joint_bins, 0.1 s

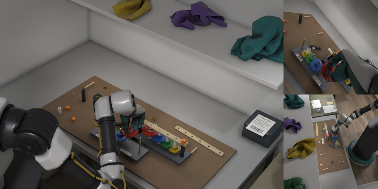R joints 9 35 121 24 -87 25, 462 -359 120, 0 0 -100, 99 -16 0, 11, tips 15 33 125, 21 56 126, 4 62 125, -12 52 122, -27 54 109. Torso joints 308. Base. Camera -853 -563 1263, 80 10 -60, 16 -99 5

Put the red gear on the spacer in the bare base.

127 127 127 127 130 127 1 128 128 128 128 128 128 128 128 128 128 128 128 128 128 128 128 128 128 128
